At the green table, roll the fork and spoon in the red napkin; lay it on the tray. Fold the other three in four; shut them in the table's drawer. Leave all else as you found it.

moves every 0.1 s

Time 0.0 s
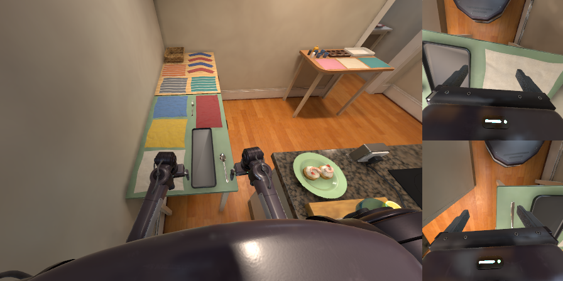C553 R541678322500600500401500486110e555625232 L454681319500600500401500486110e442626229 E491553

R500499499 L500499499
E492499
E471496
E441492
E409488
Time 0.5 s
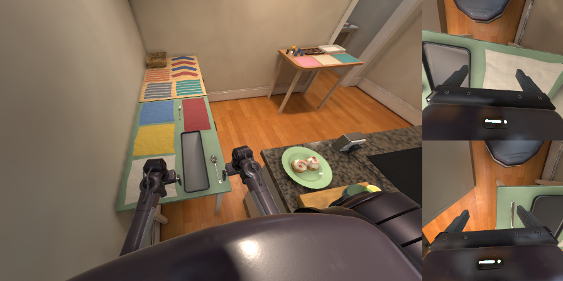C552 R526678327500600500404500471110e554626241 L441681311500600500404500471110e443627220 E482552

E382484
E362481
E352480
E353480
E364481
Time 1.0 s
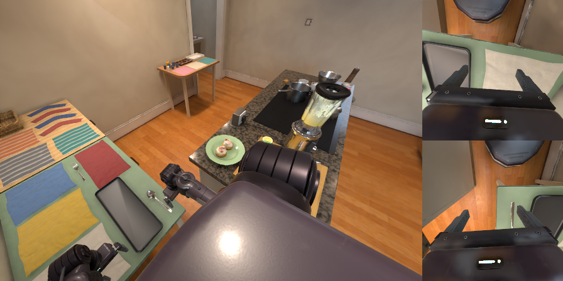C547 R460680322500600500444500417110e536628273 L404683256500600500444500417110e462629186 E443547

E385484
E413488
E448493
hold
hold
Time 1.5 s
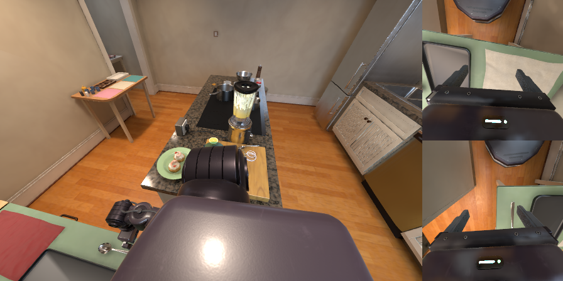C543 R424681295500600500487500401110e514629284 L403684211500600500487500401110e485630174 E417543

hold
hold
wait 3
E508500
E523500
E544501
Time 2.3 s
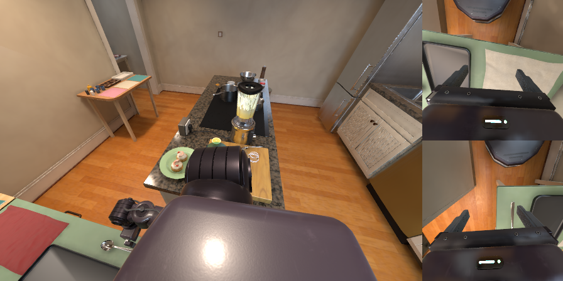C543 R427681298500600500482500402110e516629283 L402684215500600500482500402110e483630175 E420543

E566501
E588501
E609502
E628502
E644503
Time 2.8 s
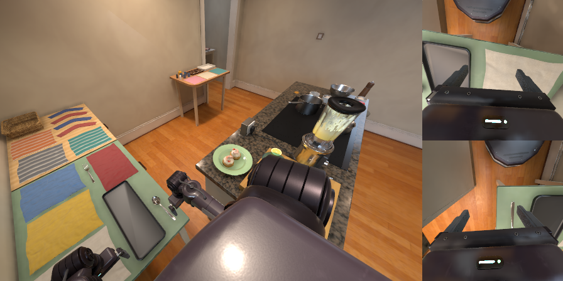C544 R466681324500600500439500421110e539629269 L406684261500600500439500421110e460630188 E447544

E658503
E669503
E676503
E680503
E680503
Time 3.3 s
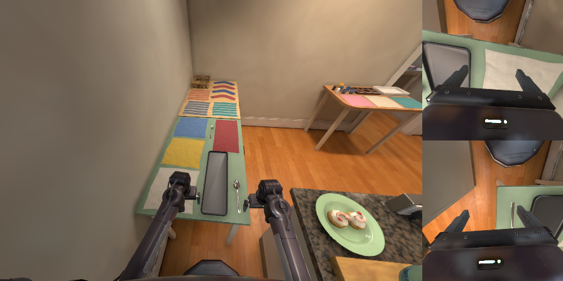C545 R562681306500600500401500512110e553628216 L478684326500600500401500512110e443629242 E506545

E678503
E671503
E661502
E649502
E634502
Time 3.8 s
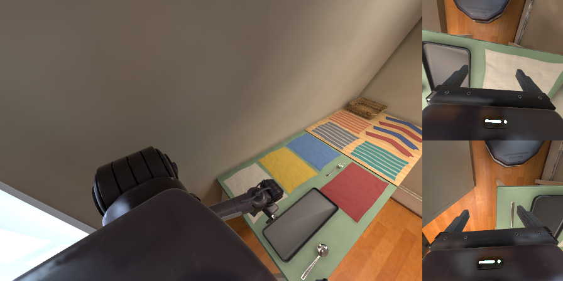C546 R598680226500600500449500586110e521628178 L562683305500600500448500586110e474629282 E559545

E616502
E595502
E573501
E550501
hold
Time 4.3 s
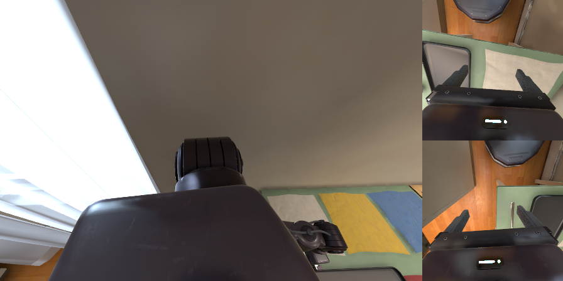C546 R587680185500600500490500599110e497628174 L588683271500600500489500599110e498629287 E584546

hold
hold
hold
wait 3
E497500
E482499
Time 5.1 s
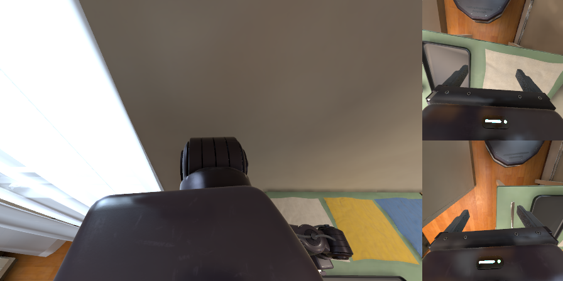C546 R586680182500600500493500600110e495628174 L589683269500600500493500600110e500629287 E585546

E457498
E426497
E396497
E371496
E354495
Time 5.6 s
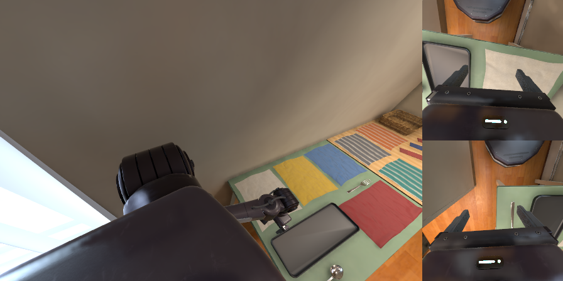C545 R598681229500600500446500584110e522628179 L560683307500600500446500584110e473629281 E557545

E345495
E345495
E354495
E371496
E396497
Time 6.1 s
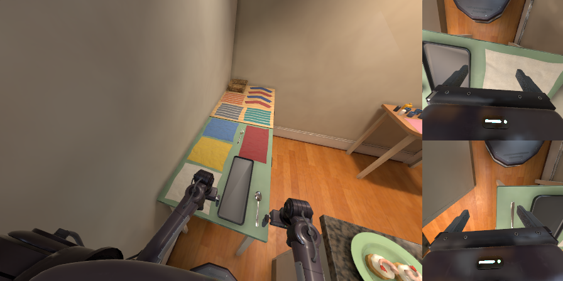C544 R569681300500600500402500520110e552629211 L486684327500600500402500520110e444630247 E511543

E428498
E460499
hold
hold
hold
hold
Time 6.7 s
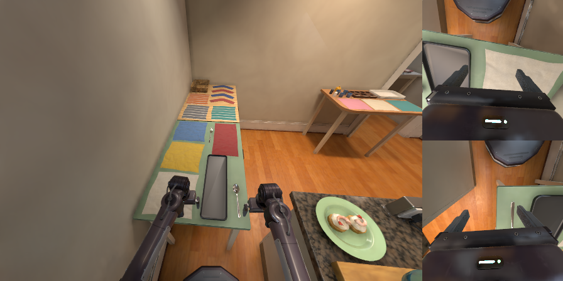C543 R554681312500600500400500501110e555629222 L468684323500600500400500501110e442630236 E500543

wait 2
B499500500
B495500500
B489500499
B481501498
B474501497
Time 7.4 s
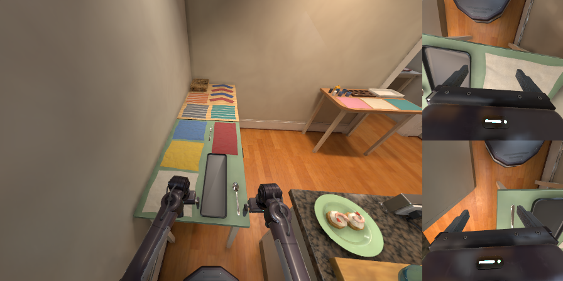C544 R554681311500600499400500501110e554629220 L468684322500600500400500501110e442630234 E500543

B467501497
B461501497
B455502496
B450502496
B446502496
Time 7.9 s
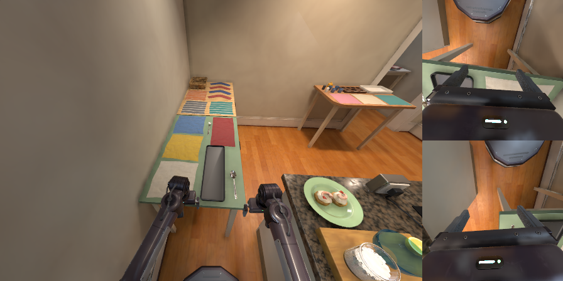C543 R554681312500600500400500501110e554629221 L468684322500600500400500501110e442630235 E500543

B441502495
B437502494
B435502494
B433502494
B431502494
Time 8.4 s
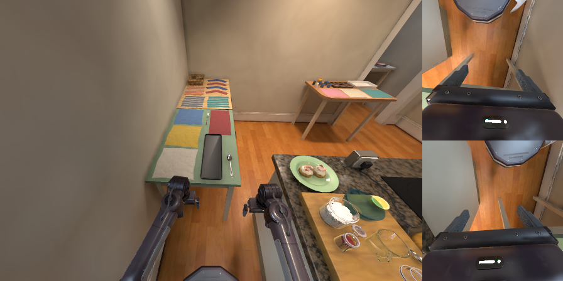C543 R554681312500600500400500501110e554629222 L468684322500600500400500501110e442630236 E500543

B430502494
B430503494
B431503494
B432502494
B434502494
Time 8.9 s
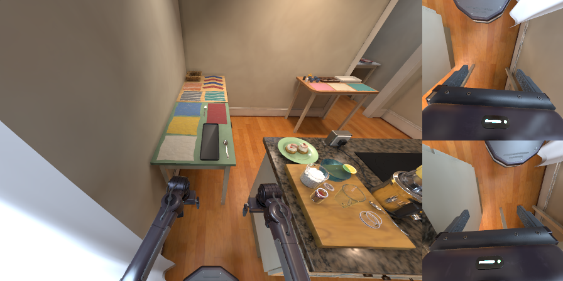C543 R554681313500600500400500501110e555629222 L468684323500600500400500501110e442630236 E500543

B437502495
B441502495
B445502495
B450502495
B455502496
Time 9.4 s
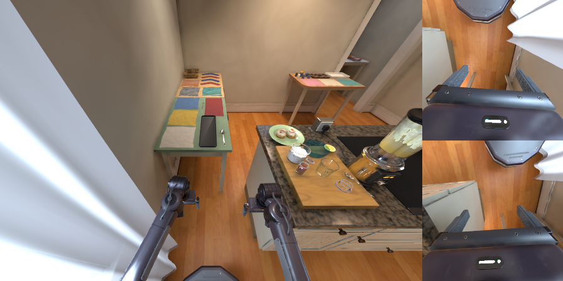C543 R554681313500600500400500501110e555629223 L468684323500600500400500501110e442630237 E500543

B461502497
B467501497
B474500498
L500500500 B480500499
B487500499
